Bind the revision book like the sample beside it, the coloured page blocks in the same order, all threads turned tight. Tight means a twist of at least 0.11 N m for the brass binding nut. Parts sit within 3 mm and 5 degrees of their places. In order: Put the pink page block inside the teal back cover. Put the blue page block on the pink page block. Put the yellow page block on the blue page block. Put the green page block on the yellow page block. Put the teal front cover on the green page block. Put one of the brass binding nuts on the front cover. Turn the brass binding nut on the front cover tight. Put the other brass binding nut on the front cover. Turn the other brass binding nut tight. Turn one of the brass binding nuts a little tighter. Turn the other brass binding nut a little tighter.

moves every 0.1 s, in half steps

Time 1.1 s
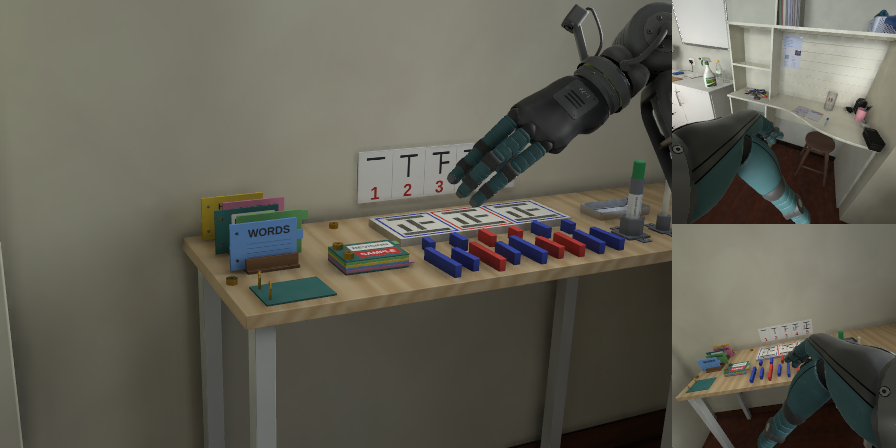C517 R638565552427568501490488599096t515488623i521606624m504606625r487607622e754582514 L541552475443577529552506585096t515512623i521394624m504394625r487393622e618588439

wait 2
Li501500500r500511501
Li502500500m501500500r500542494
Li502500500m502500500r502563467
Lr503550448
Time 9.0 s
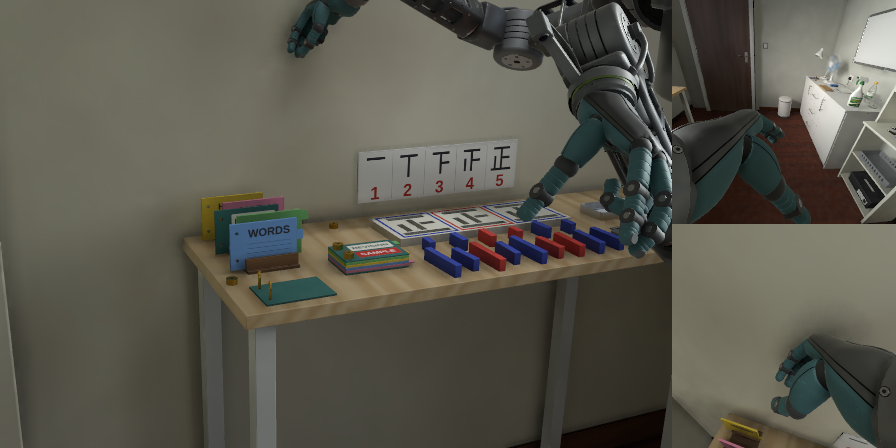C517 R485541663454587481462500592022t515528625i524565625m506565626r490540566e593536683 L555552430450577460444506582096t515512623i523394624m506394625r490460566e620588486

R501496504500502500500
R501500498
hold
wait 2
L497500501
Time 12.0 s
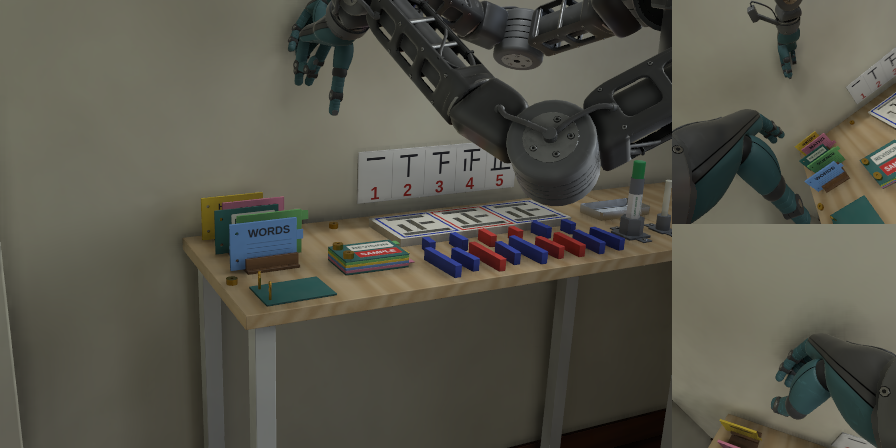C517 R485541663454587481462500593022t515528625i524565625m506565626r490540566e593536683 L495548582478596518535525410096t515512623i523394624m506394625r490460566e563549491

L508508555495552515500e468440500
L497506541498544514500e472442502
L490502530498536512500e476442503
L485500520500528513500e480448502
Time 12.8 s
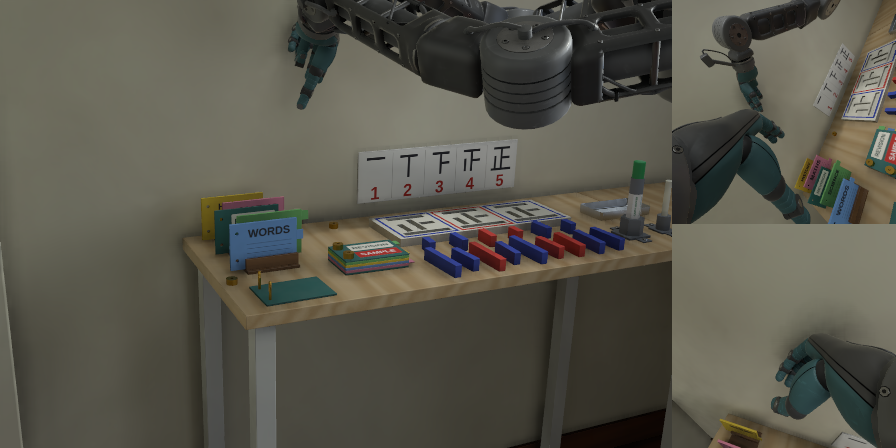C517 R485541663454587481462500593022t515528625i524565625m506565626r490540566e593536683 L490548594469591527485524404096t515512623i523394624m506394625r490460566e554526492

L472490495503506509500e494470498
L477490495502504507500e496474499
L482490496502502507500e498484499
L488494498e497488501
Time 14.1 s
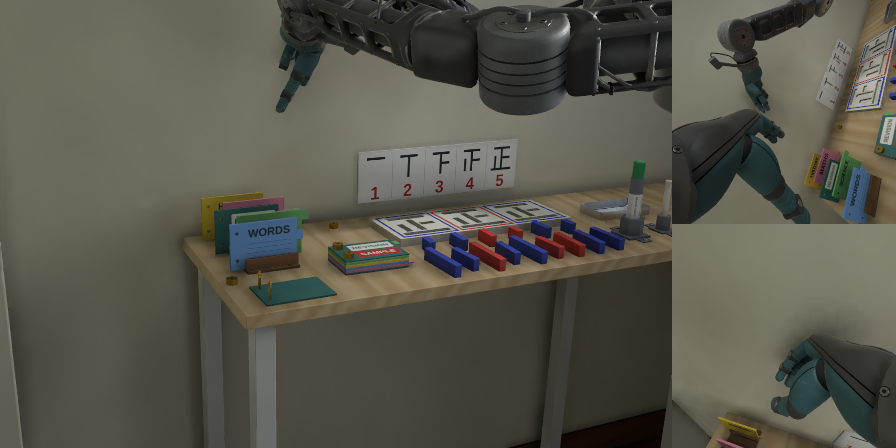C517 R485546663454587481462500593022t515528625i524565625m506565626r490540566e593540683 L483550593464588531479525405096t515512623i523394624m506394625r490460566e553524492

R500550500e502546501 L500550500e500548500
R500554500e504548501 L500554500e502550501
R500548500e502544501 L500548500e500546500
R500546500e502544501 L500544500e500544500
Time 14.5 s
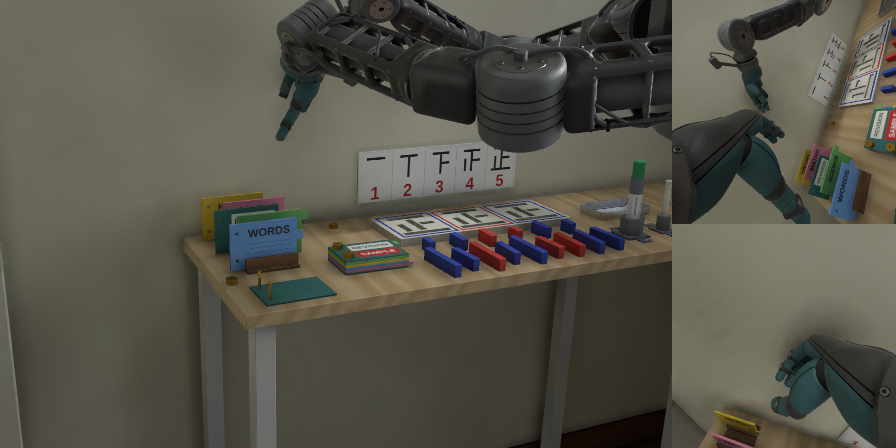C517 R485556663454587481462500593022t515528625i524565625m506565626r490540566e594550683 L483560593464588531480525405096t515512623i523394624m506394625r490460566e553534492

R500540500e500544500 L500540500e500542500
R500540500e500544500 L500540500e500542500
R500544500e500544500 L500544500e500544500
R500546500e502544501 L500544500e500544500
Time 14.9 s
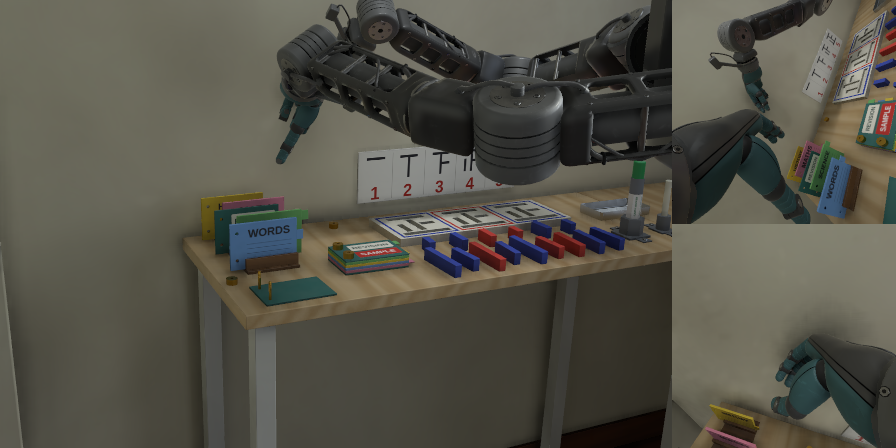C517 R485567663454587481462500593022t515528625i524565625m506565626r490540566e594559683 L483571593464588531480525405096t515512623i523394624m506394625r490460566e553544492

R500544500e500542500 L500542500e500542500
R500540500e500542500 L500540500e500540500
R500538500e500542500 L500538500e500540500
R500538500e500542500 L500540500e500540500
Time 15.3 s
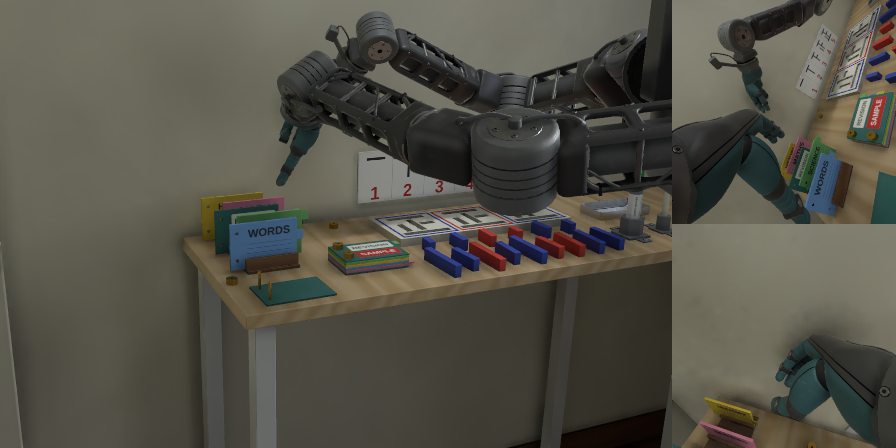C517 R485574663454587481462500593022t515528625i524565625m506565626r490540566e594568683 L483578593464588531480525405096t515512623i523394624m506394625r490460566e553553492

R500542500e500542500 L500542500e500542500
R500542500e500542500 L500542500e500542500
R500540500e500540500 L500538500e500540500
R500530500e498538499 L500530500e499534502
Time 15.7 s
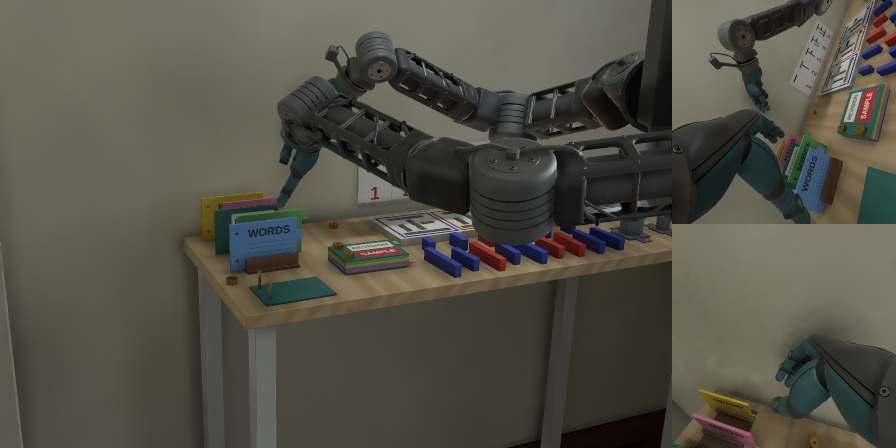C517 R485584663454587481462500593022t515528625i524565625m506565626r490540566e594577683 L483588593464588531480525405096t515512623i523394624m506394625r490460566e553562492

R500520500e496528499 L500520500e499526502
hold
hold
hold
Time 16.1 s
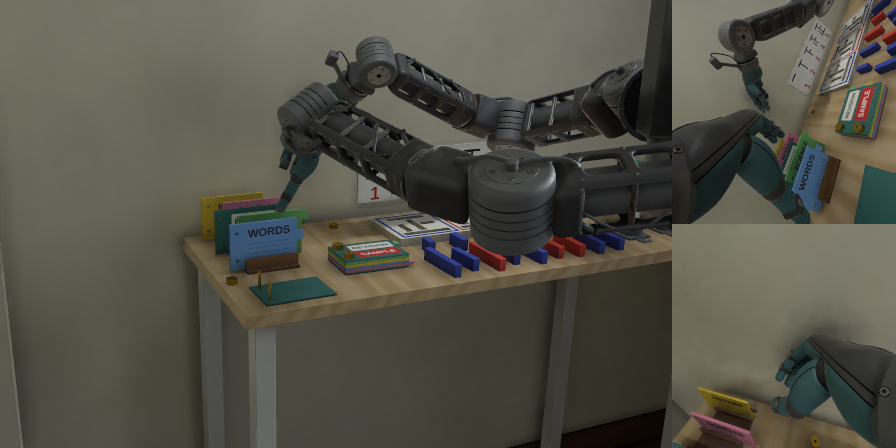C517 R485585663454587481462500593022t515528625i524565625m506565626r490540566e593581683 L483589593463588531479525405096t515512623i523394624m506394625r490460566e553565492

hold
hold
R512532475500498500500
R520562452500494500500
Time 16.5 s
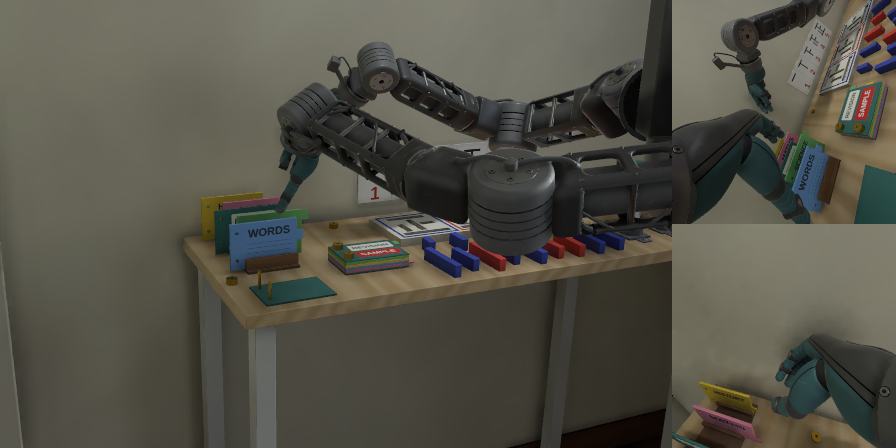C517 R486590660454587481461500592022t515528625i524565625m506565626r490540566e594582683 L483590594463588531479525405096t515512623i523394624m506394625r490460566e553565492

R516574449
R506564460500498500500
R495546475500498500500
R489530488
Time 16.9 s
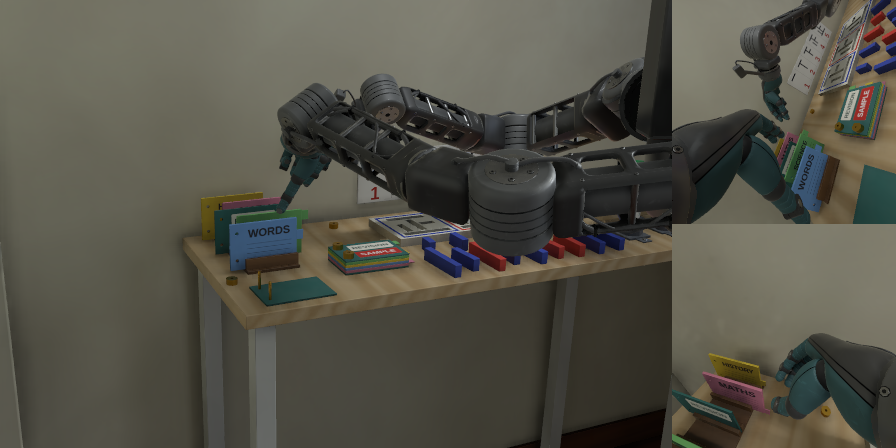C517 R487602652454587480459500591022t515528625i524565625m506565626r490540566e596587681 L483590593464588531480525405096t515512623i523394624m506394625r490460566e553565492

R492514498
R498506499
hold
hold
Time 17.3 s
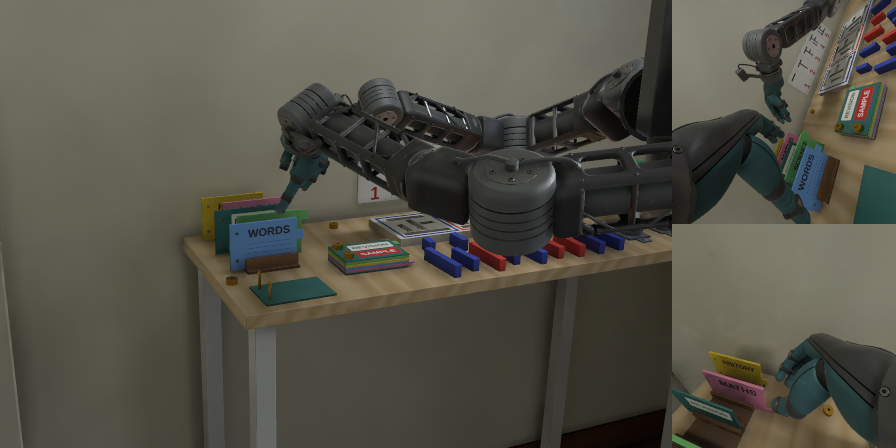C517 R487603652454587480459500591022t515528625i524565625m506565626r490540566e596588681 L483590593464588531480525405096t515512623i523394624m506394625r490460566e553565492

R475514494
R453528489502500501500
R452532487503500499500
R464530488e475508479
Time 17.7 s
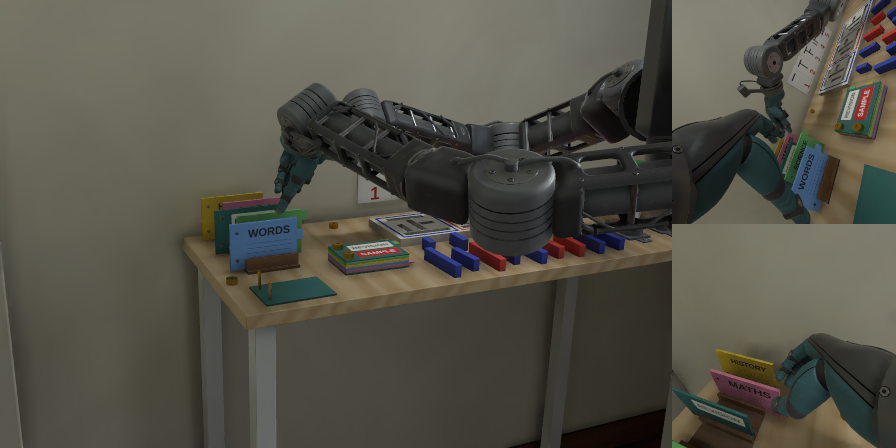C517 R478609650455587480459499591022t515528625i524565625m506565626r490540566e591591676 L483590593463588531480525405096t515512623i523394624m506394625r490460566e553565492

R475528492
R483526495
R487518494
R491512495
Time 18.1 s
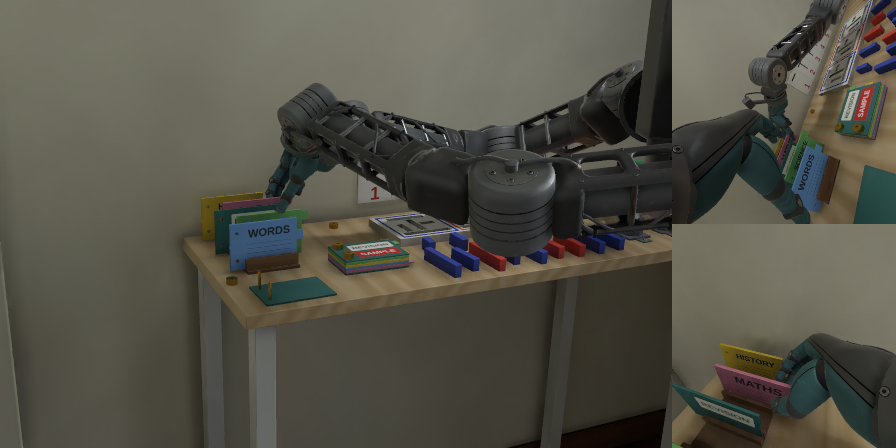C517 R475613648455587480459499591022t515528625i524565625m506565626r490540566e588592673 L483590593463588531480525405096t515512623i523394624m506394625r490460566e553565492

hold
R500502500
hold
hold
Rt500505500i500495500m500495500 L499494491511494497500
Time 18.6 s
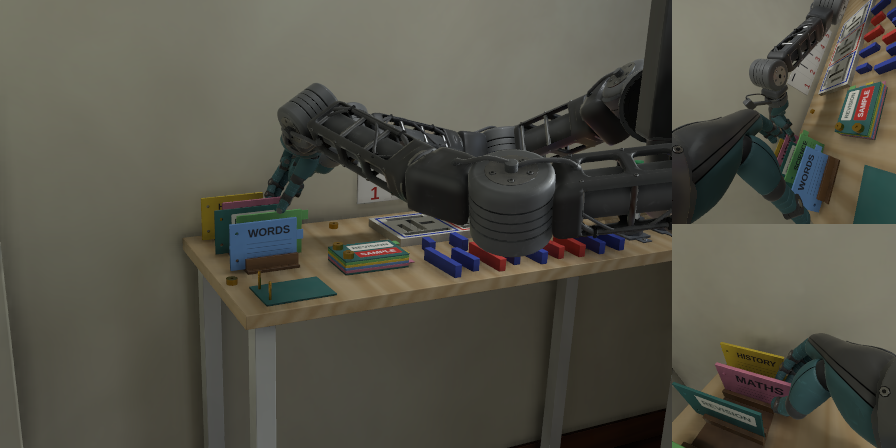C517 R474614648455587480459499591022t515528625i524565625m506565626r490540566e587593672 L483590593464588531480525405096t515512623i523394624m506394625r490460566e553565492

L497488482523490493500
R500500500t500505500i500494500m500494500 L498488474528488490500
R499500502t500505500i500494500m500494500 L499488477528486490500
Rt500505500i500494500m500494500 L498486479528486490500
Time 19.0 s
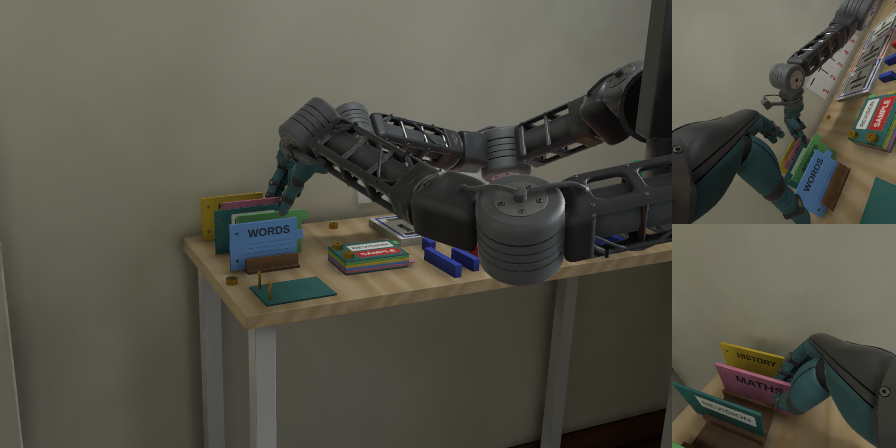C517 R474614648455587480459499591010t515534625i524558626m506558626r490540566e587592672 L483587589466583544490543410096t515512623i523394624m506394625r490460566e555572483

R499500504t500505500i500494500m500494500 L498486480531488489500
Rt500505500i500494500m500494500 L497488478531488489500e517534468
Rt500502499i499498499m500499499 L498488479528486490500
Rt500507497i499497498m500498498r500500499 L498488479528486490500
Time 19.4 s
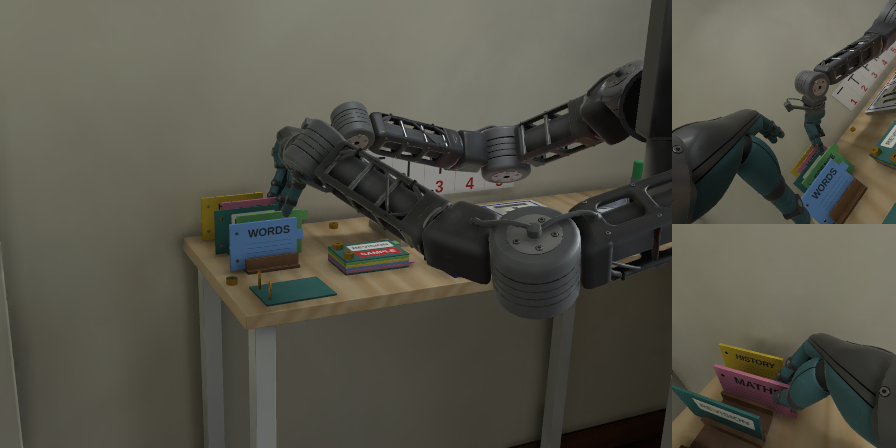C517 R474614649455587480459499591002t515536625i525554627m506553626r490540566e588592672 L483584586467576556501560420096t515512623i523394624m506394625r490460566e558579476

R500498500t501512496i498496497m500496497r500500497 L498490480526488491500
R500476500t502514495 L500492485519492493500
R500450500t502515496i499495497m500495498r500500497 L501494492514494496500
R498424499t501513496i499493497r500500497
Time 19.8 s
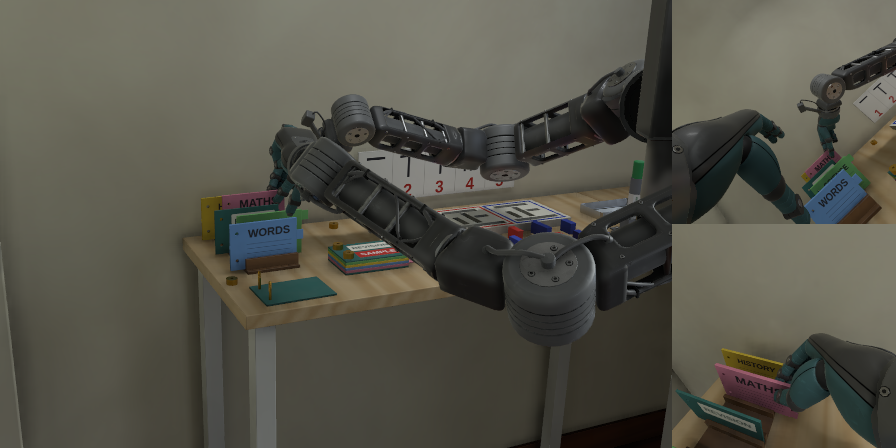C517 R474609649455587480459499591001t515538624i524554626m507554625r490540563e586591672 L483581582466567566511573432096t515512623i523394624m506394625r490460566e562586473

R500412500
R502410492496500501500m499493497r500500497e477468499
R505422478490500499500e477472495
R511450459480500496500r500501497
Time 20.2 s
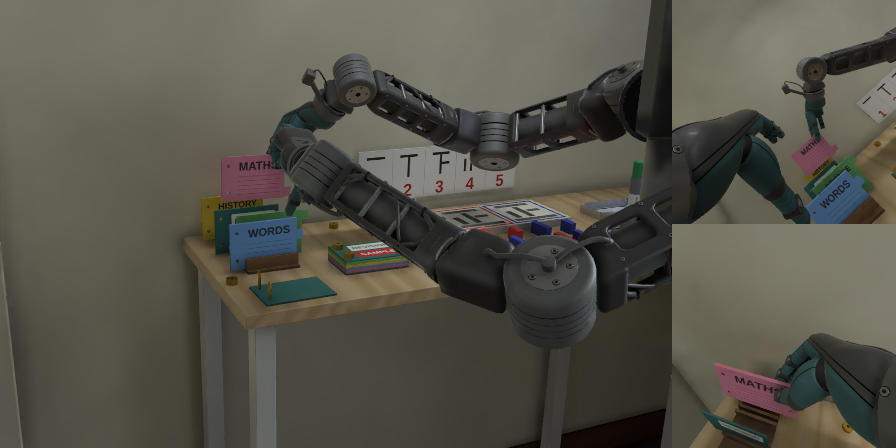C517 R475590647455586478459502591000t515538624i524554626m507554625r490540559e582585672 L482581582466566567511573433096t515512623i523394624m506394625r490460566e562586473

R516478438471500493500
R517494426466500493500
R518498424464502493500m499494497r500501498
R520500425463502492500
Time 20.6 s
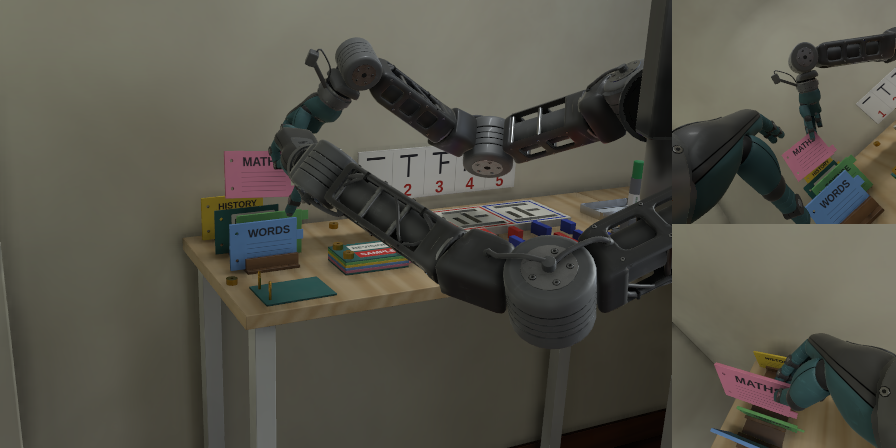C517 R478587631459581458461526588000t515538624i524554626m506553625r490541557e578588666 L482581582466566567512573433096t515512623i523394624m506394625r490460566e562586473

R521498423463500492500
R521500423464500493500t502512496r500502499e492522472
R519500422464502493500e492522472
R518500424463502492500
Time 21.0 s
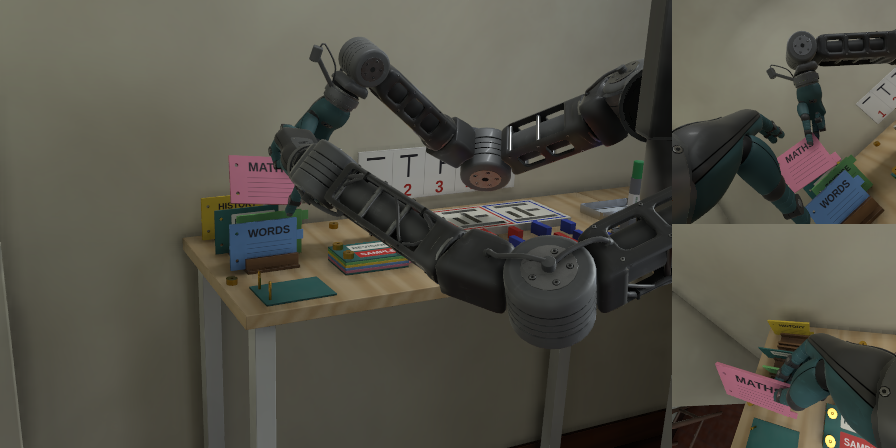C517 R482587616462570440463548580000t515538624i524554626m506553625r490543555e576593660 L482581582466566567511573433096t515512623i523394624m506394625r490460566e562586473

R519500428464500493500
R516502444472500495500
R510500463482500496500
R504500482 L500500500
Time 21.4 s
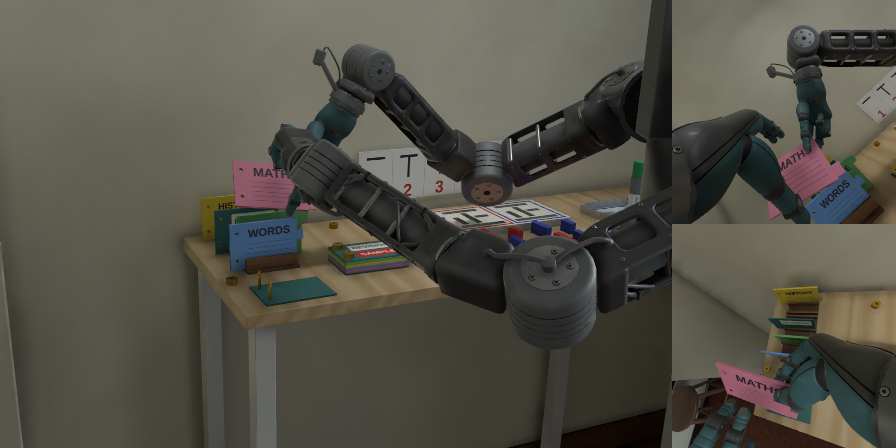C517 R486587601464556425466567566000t515538624i524554626m506553625r490544555e575598654 L482581582466566567511573433096t515512623i523394624m506394625r490460566e562586473

R499498496498500499500
hold
R500500500
L499502504
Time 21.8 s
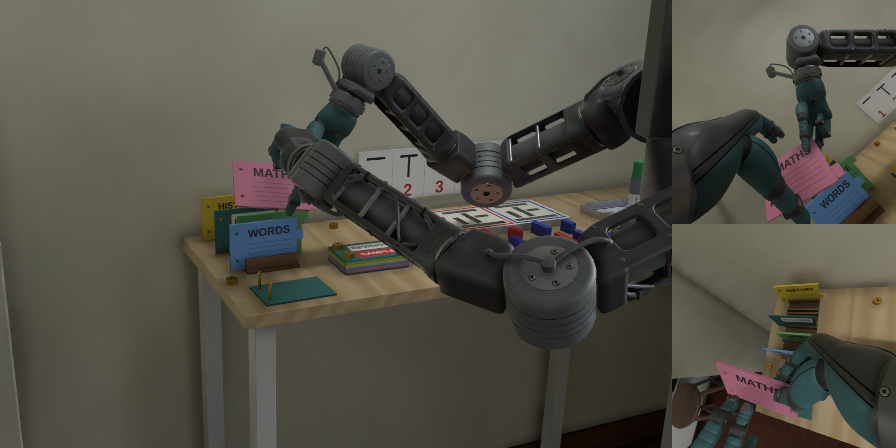C517 R486586600464555425467568566000t515538624i524554626m506553625r490544555e575598653 L482581582466566567511573433096t515512623i523394624m506394625r490460566e562586473

L488510524499502497500
L476518541495504496500
L478520543
L484520531498502499500
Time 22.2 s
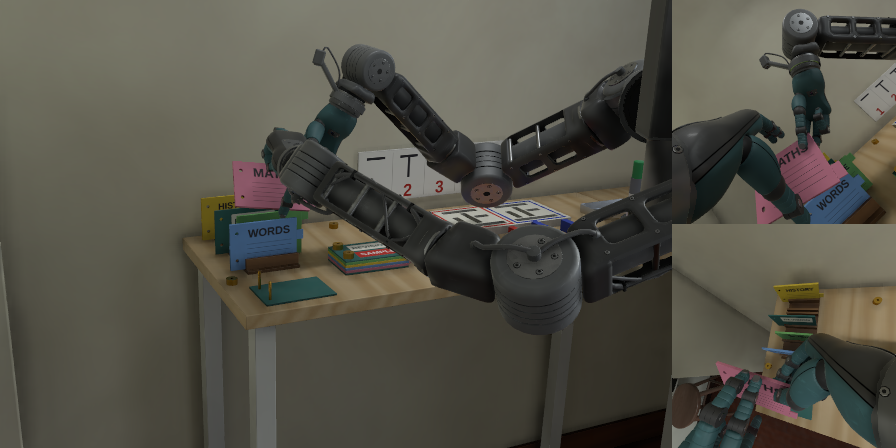C517 R486586600464555425467568566000t515538624i524554626m506553625r490544555e575598653 L479584589468568566511572431096t515512623i523394624m506394625r490460566e560585481

L491518516
L496510507
L497504503
hold
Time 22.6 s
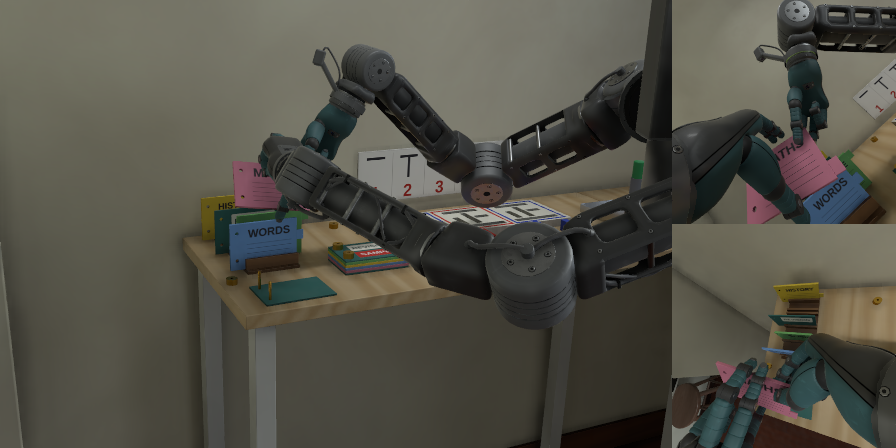C517 R486586600464555425467568566000t515538624i524554626m506553625r490544555e575598653 L478587591469569566511571431096t515512623i523394624m506394625r490460566e559586485

hold
hold
L503500499t500495501i500507501m500506500
L503500499500498500500t500488501i500508501m500512500
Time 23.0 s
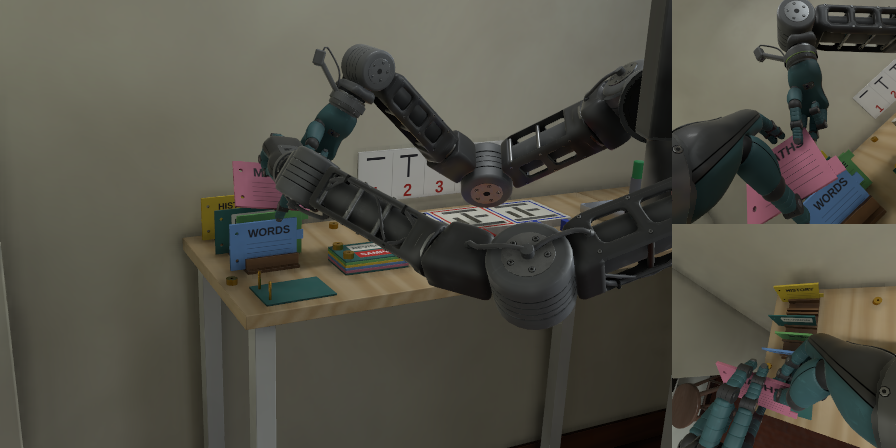C517 R486586600464555425467568566000t515538624i524554626m506553625r490544555e575598653 L478587591469569566511571431096t515509624i523399625m506398625r490460566e559586485

Lt500492501i500507501
Lt500494500i501505500m500505500
L500500500t500497501i500501500m500499500r500500499
Lt500490502i500503501m500502500r500500498
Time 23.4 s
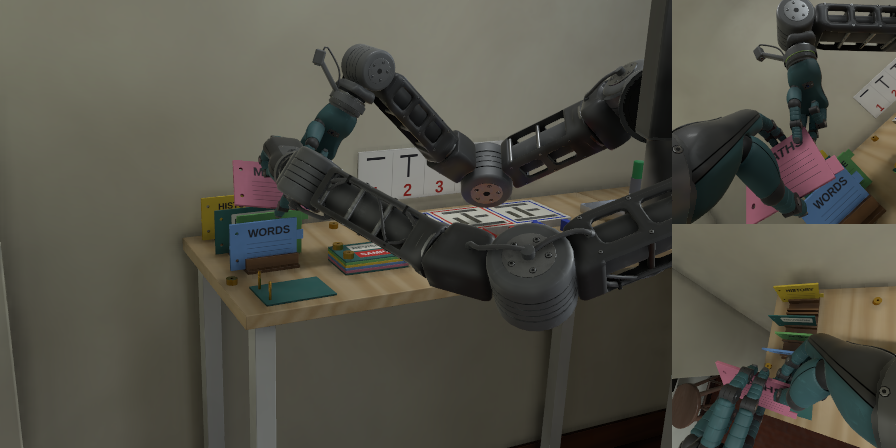C517 R486586600464555425467568566000t515538624i524554626m506553625r490544555e575598653 L478587591468569565512571431083t515503624i524404626m506404625r490460566e560586484

Lt501483502i499506501m500506500r500500497
Rt500512496i498492497m500495498 Lt501482501i500508501m500508500r500500497
Lt501482501i500509501m500509500r500500497
Lm500509500r500500497
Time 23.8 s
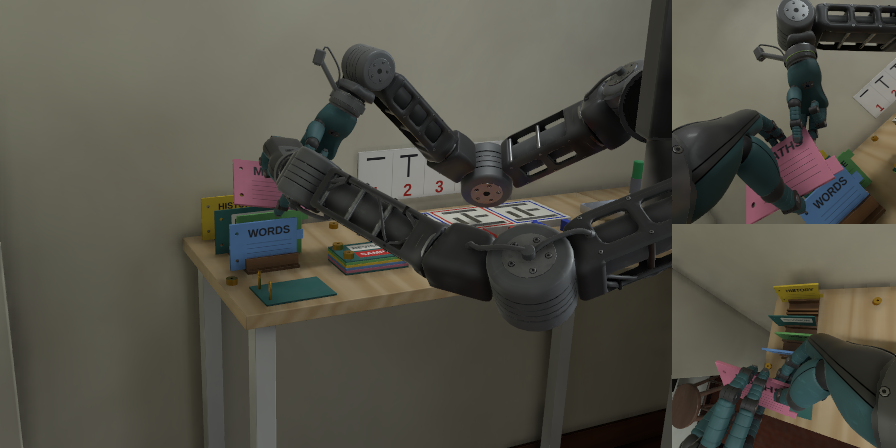C517 R486586600464555425467568566000t515538624i524554626m506553625r490544555e575598653 L478587591468569566512571431080t514500625i524406626m506405625r490460562e560586484

Lr500500497
Lr500499497
Rt501509497i498494498m500496498 Lt502482501r500499497
R500500500499502497500t500503499i499498499m500499499
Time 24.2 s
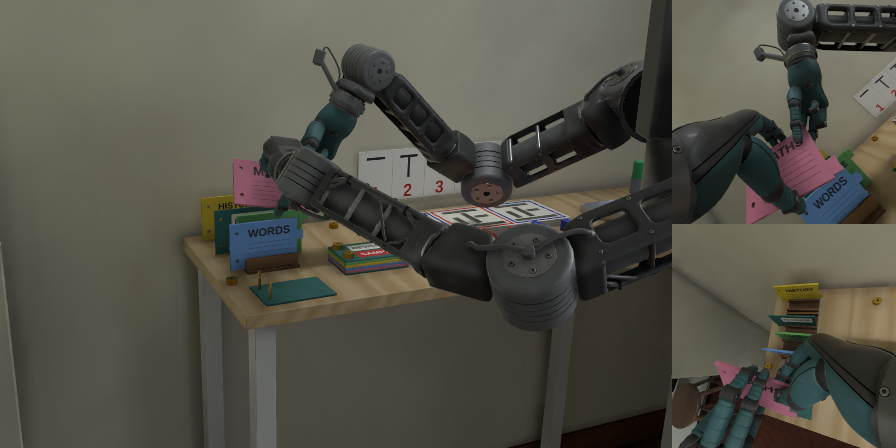C517 R486586600464555425467568566001t515538625i524554626m507554625r490544555e575598653 L478587591468569566512571431080t514500625i524406626m506405625r490459558e560586484

R500500500497502497500t500499500i500501500m500501500 Lr500499498
R501500498499502497500t500497500i500503500m500503500
Rt500495500i500505500m500505500
Rt500489500i500511500m500512500r500498504 Lr500499499
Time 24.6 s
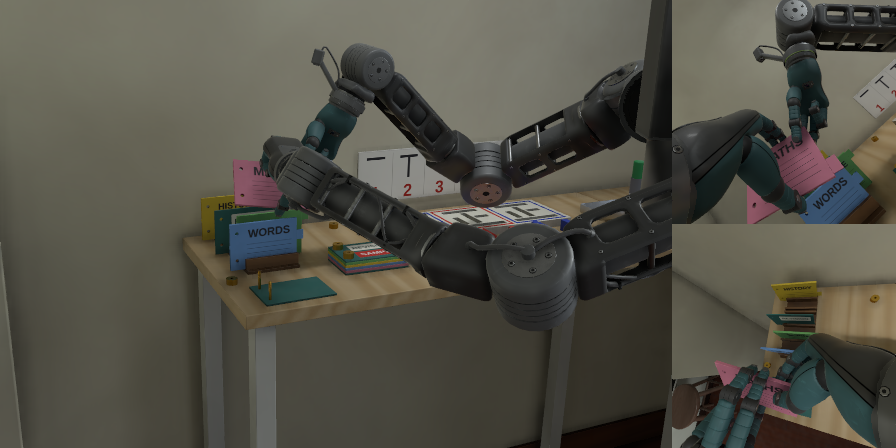C517 R486586600464555425469569565010t515534625i524558626m507558625r490544555e575598653 L478587591468569566512571431080t515500625i524406626m506405625r490458557e560586485

R501498504t500493500i500509500m500509500r500499505
R507488519501498503500r500499505
R516476535503496505500i500501500r500499506 L502502501498500499500
R521474540503498503500 L510512503488496492500
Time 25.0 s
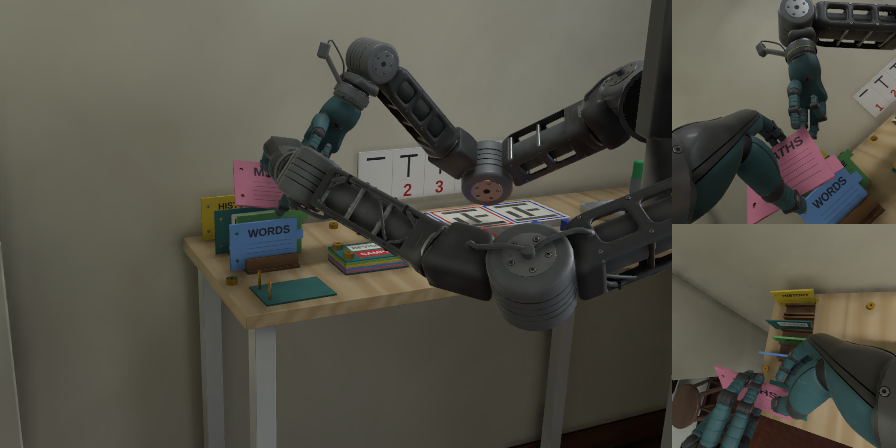C517 R488583605464555425466567566023t515528625i524565626m507566625r490541563e576598655 L478588591469570564513570430080t515500625i524406626m506405625r490457556e560586484

R519480540506500502500r500499504 L518522504477494486500e485452474
R514496528516498503500r500499502 L522528503472492483500e480438477
R512510521525498506500 L521530500471492480500
R512520516534500507500 L522530503471492480500
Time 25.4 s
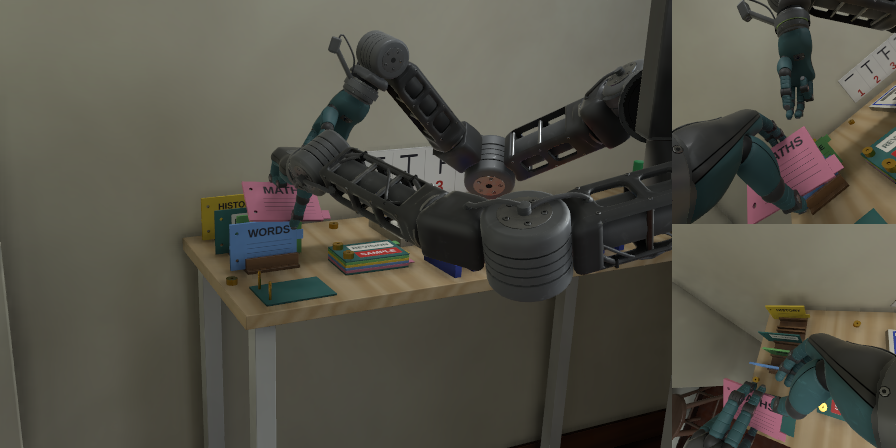C517 R492583611463564433464557574023t515528625i524565626m507566625r490540566e578596660 L483595591476585547525552418080t515500625i524406626m506405625r490457556e556575480

R512526516536500507500 L523530505470492482500
R510528514536498507500 L523530505470492482500t500482501
R510528514536498507500 L522530505471492480500
R510528514536500507500 L520530504471492480500
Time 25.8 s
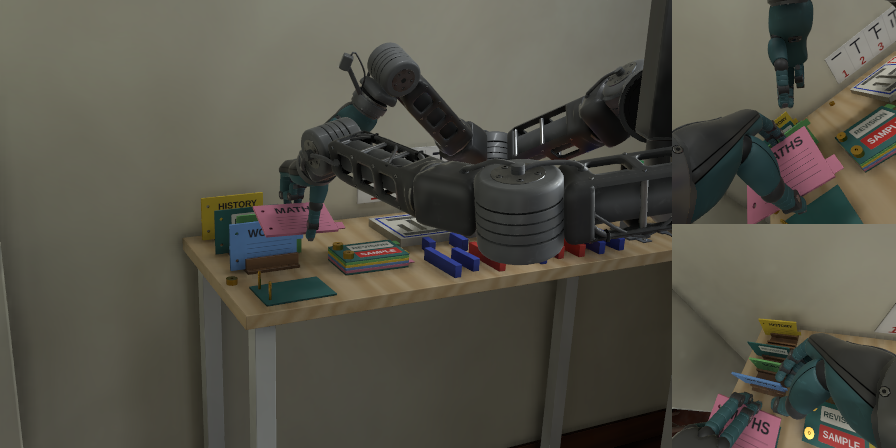C517 R494589615459578452461533586023t515528625i524565626m507566625r490540566e581594665 L488602592487596526536529411080t515500625i524406626m506405625r490457556e554565483

R511528512536500507500 L520532504470492482500
R511528512536498507500e510490520 L522532505472492483500e495470536
R511530512534498507500e511490518 L520534504474492483500
R503534509528500505500e508496509 L514538502481494488500
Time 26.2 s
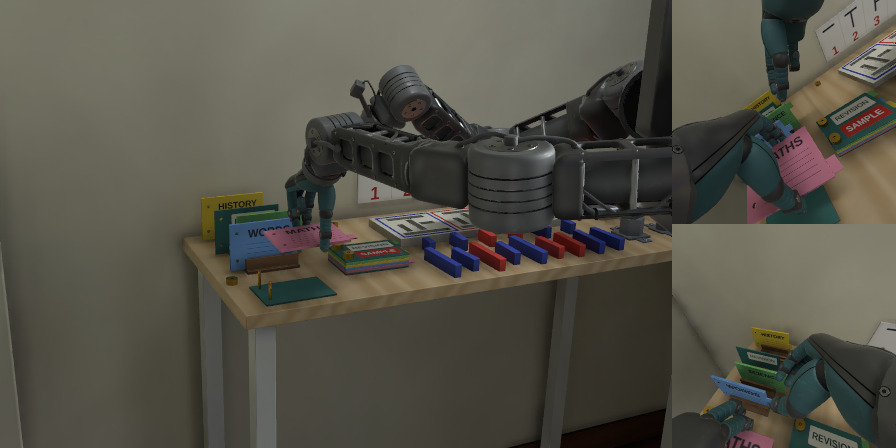C517 R496596619455585473459508591023t515528625i524565626m507566625r490540566e583593668 L493609592498600505543506410080t515500625i524406626m506405625r490457556e552560491

R497540503522500503500 L508542502490496493500
R490536497514500502500 L504536499
R489528494 L503526499498500499500
R492514498 L498512499
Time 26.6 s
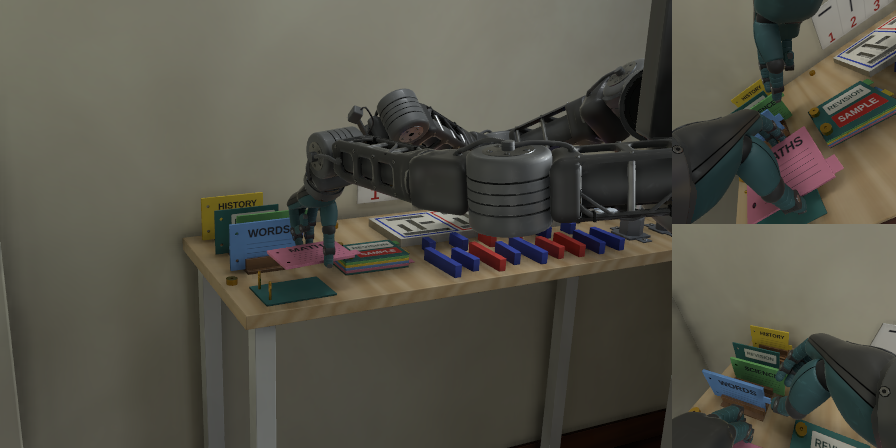C517 R494603618454587480459500591023t515528625i524565626m507566625r490540566e584594668 L494616591501600502545502411080t515500625i524406626m506405625r490457556e553562494

hold
hold
R500500500
R496504499 L499500497t499483501
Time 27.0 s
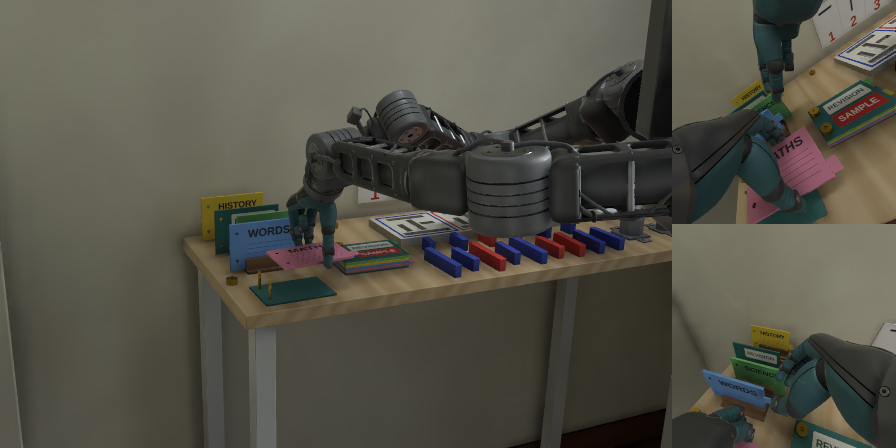C517 R494603618454587480459500591023t515528625i524565626m507566625r490540566e584594668 L494616592500600502545502411080t515500625i524406626m506405625r490457556e553562494

R475514494 L489506488499502502500
R455526490 L478512476t499485501i499507501m500507500
R454530485 L474514471499502504500t500486501
R464532488 L476514471t501486501i499506501
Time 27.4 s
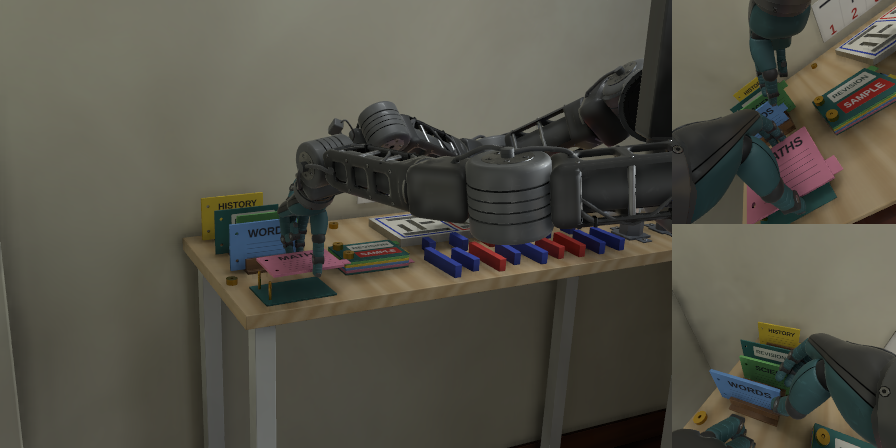C517 R486609616454587480459500591023t515528625i524565626m507566625r490540566e581596663 L489619587498600501543502410080t514500625i523405626m506405625r490457556e553564493

R476530490 L483510482
R483524493 L490508491
R487518496 L495506496499500502500
R490512497 L497508497
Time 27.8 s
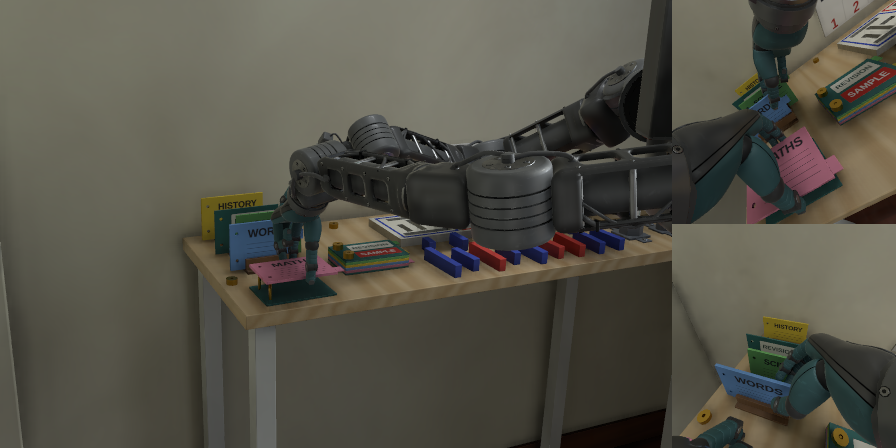C517 R482613615454587480459500591022t515528625i524565626m507564625r490540566e580597660 L487621585498600501543502410080t514500625i523405626m506405625r490457556e553565492

L498506499
R499504502 L499504502
L501502503
L504502501
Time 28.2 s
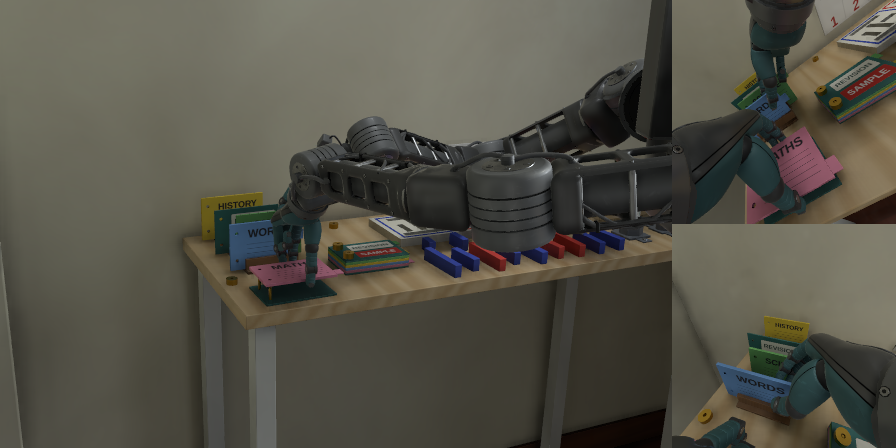C517 R482614614454587480459499591022t515528625i524565626m507564625r490540566e579597660 L487622585498600501543502410080t514500625i523405626m506405625r490457556e553565492

Rm499503501 L502502501
hold
L497502501
R499502504500500500500 Lt501487501i500506500m500507500
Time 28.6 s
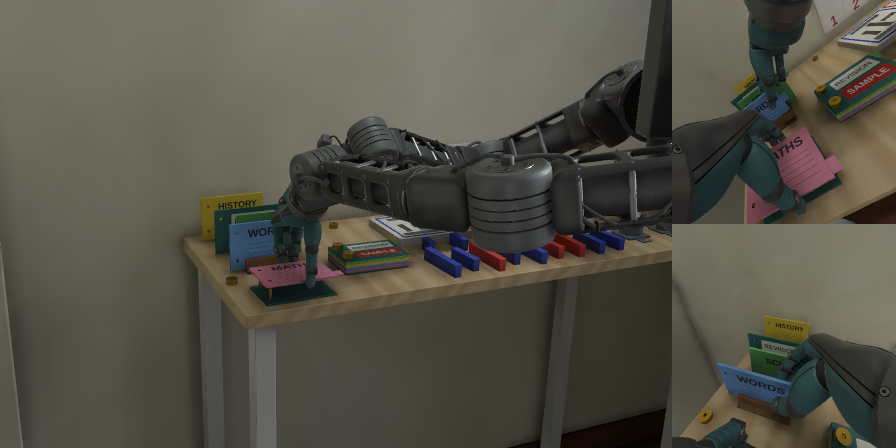C517 R482614614454587480459499591022t515528625i524565626m506565625r490540566e579597660 L487622584497600501543502410080t514500625i523405626m506405625r490457556e553566492

Re500494506
Rm500503500
R501502504
hold
hold
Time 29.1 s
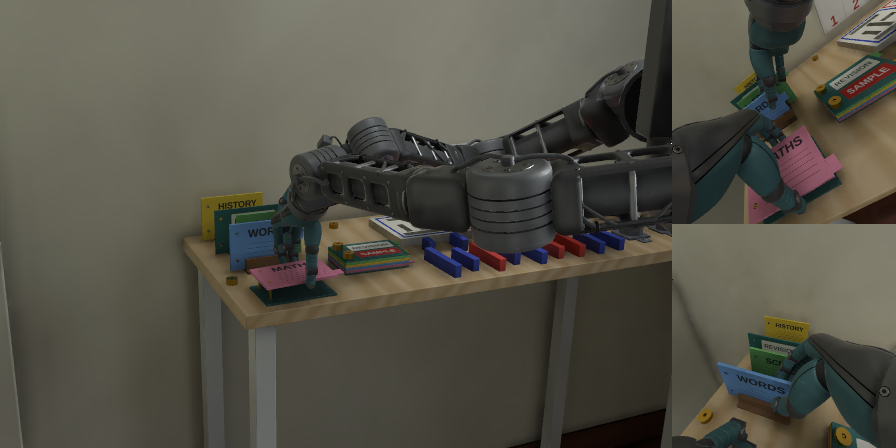C517 R482614614454587480459499591023t515528625i524565626m506565625r490540566e579597660 L487622584498600501543502410080t515500625i524405626m506405625r490457556e553566492

Rt500506500i500494500m500496501 L501504503499500502500t500488501m500506500
Rm500496500 L501508503497500503500
Rt500506500i500494500m500495500 L499510502t500489501i500505501
R499500504t500505500i500494500m500494500 L499506502m500505500
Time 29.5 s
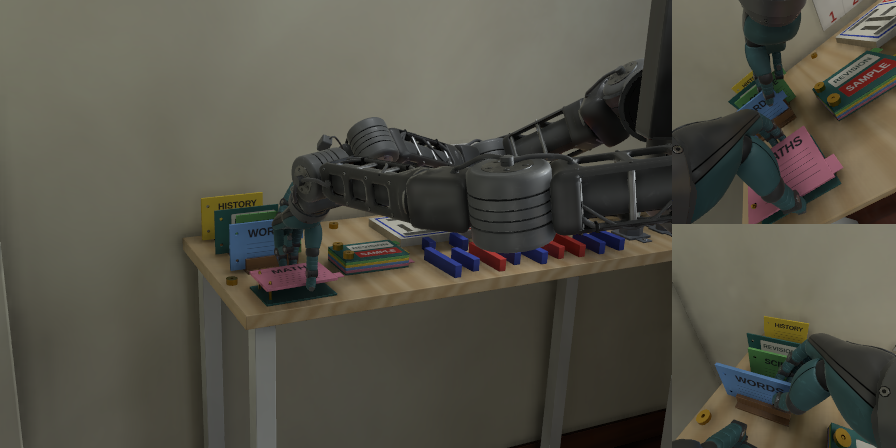C517 R482614615454587480459499591011t515534625i524559626m506560625r490540566e579597660 L487624585496600500543501410081t515501625i524405626m506405625r490457556e553566493

Rt500505500i500494500m500495500 L500504500t500490501
R499500502t500505500i500493500m500495500 L501504498
R499500502t500505500m500494500
Rt500500499i499498499m500495500 L501502498
